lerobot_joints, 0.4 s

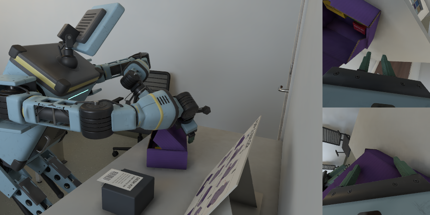R joints 123 16 -87 61 -56 66 0, 632 26 103, -7 69 -72, 60 -55 -58, 96. L joints 142 46 -104 138 50 -80 116, 504 154 128, 73 -7 -68, -17 94 -28, 31. Torso joints 309. Base. Camera 733 -1002 510, -18 94 -29, 98 20 4
{"right_j1.pos": 123.1, "right_j2.pos": 15.7, "right_j3.pos": -87.2, "right_j4.pos": 61.1, "right_j5.pos": -55.9, "right_j6.pos": 65.7, "right_j7.pos": -0.3, "right_grip.pos": 87, "left_j1.pos": 141.6, "left_j2.pos": 46.4, "left_j3.pos": -103.5, "left_j4.pos": 138.4, "left_j5.pos": 50.1, "left_j6.pos": -79.5, "left_j7.pos": 115.7, "left_grip.pos": 28, "t1.pos": 309.2, "forward.pos": 0.0, "left.pos": 0.0, "turn_left.pos": 0.0}

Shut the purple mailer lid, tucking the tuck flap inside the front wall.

{"right_j1.pos": 123.1, "right_j2.pos": 15.7, "right_j3.pos": -87.2, "right_j4.pos": 61.1, "right_j5.pos": -55.9, "right_j6.pos": 65.7, "right_j7.pos": -0.4, "right_grip.pos": 87, "left_j1.pos": 137.5, "left_j2.pos": 59.9, "left_j3.pos": -94.0, "left_j4.pos": 132.3, "left_j5.pos": 74.3, "left_j6.pos": -54.7, "left_j7.pos": 104.4, "left_grip.pos": 32, "t1.pos": 309.1, "forward.pos": 0.1, "left.pos": 0.0, "turn_left.pos": 0.0}
